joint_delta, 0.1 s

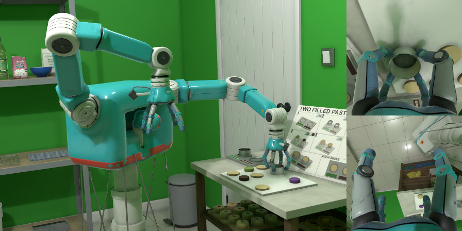R joints 145 69 -124 121 -49 70 146, 354 -226 303, 0 0 -100, 0 100 0, 126, tips 0 -73 123, 72 0 123, 0 72 123, -72 0 123. L joints 75 64 -87 84 -87 69 -55, 512 367 38, 0 1 -100, 0 -100 -1, 60, tips 0 37 123, 36 0 123, 0 -36 123, -37 0 123. Torso joints 443. Base. Camera 1106 -1320 531, -54 83 -14, 84 54 -5

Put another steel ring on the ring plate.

L500500500500500500500494t500497500i497500500m500503500r504500500 B500500500
